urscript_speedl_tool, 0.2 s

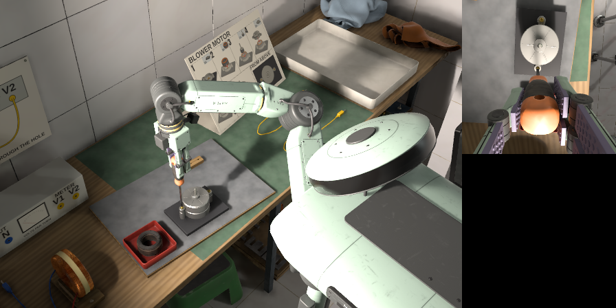R -144 1049 1034, 5 100 2, 70 -2 -71, 31. Base. Camera 2148, 0 70 72, 100 0 0

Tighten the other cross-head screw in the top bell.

speedl(in_tool([-0.003, -0.002, -0.002, 0.10, 0.03, -2.16]), a=5)
rq_move(255)
set_base([0.000, 0.000, 0.00])
